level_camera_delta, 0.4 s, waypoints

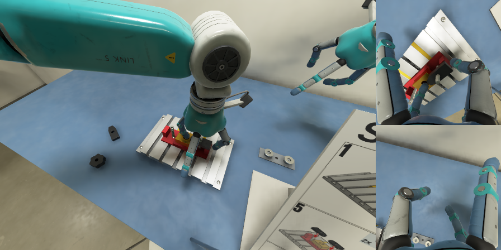R 337 190 319, 6 86 50, 59 37 -71, 43, tips 0 -28 123, 93 0 112, 0 28 123, -96 0 109. L 32 290 178, -1 100 0, 90 1 -43, 61, tips 0 37 123, 93 0 111, 0 -38 123, -94 0 111. Base. Head -6 52. Camera 353, 0 79 61, 100 0 0

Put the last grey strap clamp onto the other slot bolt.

R500500500500500500501t500501500i503500497m500500500r501500501 L499486501500500500501t500500500i502500498m500500500r498500498 B500500500
